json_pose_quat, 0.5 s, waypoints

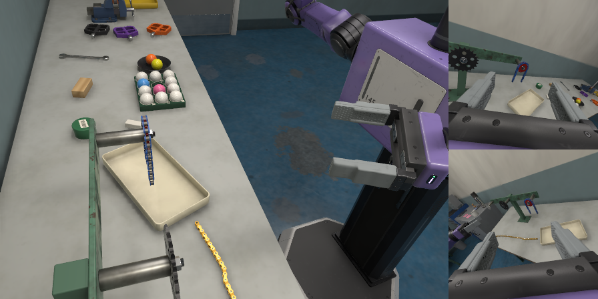R 348 -217 443, 79 54 -29, 47 -84 -28, 94. L 471 194 366, 81 -58 -7, -56 -81 19, 94. Base. Camera 772 459 641, -33 -68 -65, -92 37 8
{"right": {"position": [0.348, -0.217, 0.443], "rotation": [0.257, -0.794, -0.119, -0.538], "gripper": 0.094}, "left": {"position": [0.471, 0.194, 0.366], "rotation": [0.268, 0.715, -0.154, 0.627], "gripper": 0.094}, "base": [0.000, 0.000, 0.000]}

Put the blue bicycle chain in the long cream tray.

{"base": [0.026, 0.000, -0.026]}
